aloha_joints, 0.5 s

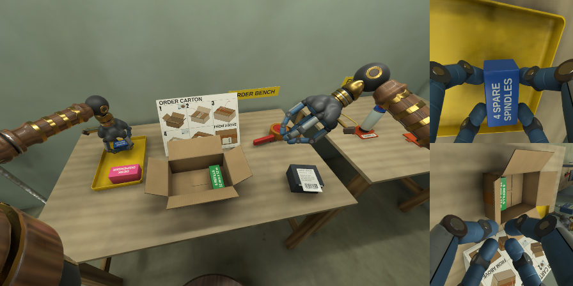R joints 56 77 -71 101 121 -90 -16, 618 -170 303, -24 66 -71, 49 71 50, 19, tips 0 -19 179, 20 0 179, 0 20 179, -20 0 179. L joints 76 82 -97 92 73 -75 -86, 688 611 63, 18 11 -98, 24 96 15, 59, tips 0 39 177, 40 -2 178, 2 -39 177, -39 2 177. Torso joints 262. Base. Head 9 45. Camera 117 15 729, 70 11 -71, 16 -99 0
[1.322, 1.435, -1.687, 1.602, 1.265, -1.317, -1.498, 0.30, 0.000, 0.039, 0.177, 0.040, -0.002, 0.178, 0.002, -0.039, 0.177, -0.039, 0.002, 0.177, 0.975, 1.338, -1.245, 1.757, 2.109, -1.579, -0.287, 0.10, 0.000, -0.019, 0.179, 0.020, 0.000, 0.179, 0.000, 0.020, 0.179, -0.020, 0.000, 0.179, 0.262, 0.000, 0.000, 0.000, 0.163, 0.779]

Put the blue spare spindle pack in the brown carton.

[1.324, 1.461, -1.665, 1.614, 1.294, -1.341, -1.497, 0.23, 0.000, 0.034, 0.175, 0.032, 0.004, 0.176, -0.002, -0.032, 0.176, -0.032, -0.002, 0.175, 0.975, 1.338, -1.245, 1.756, 2.109, -1.579, -0.287, 0.10, 0.000, -0.020, 0.179, 0.020, 0.000, 0.179, 0.000, 0.020, 0.179, -0.020, 0.000, 0.179, 0.262, 0.000, 0.000, 0.000, 0.163, 0.779]
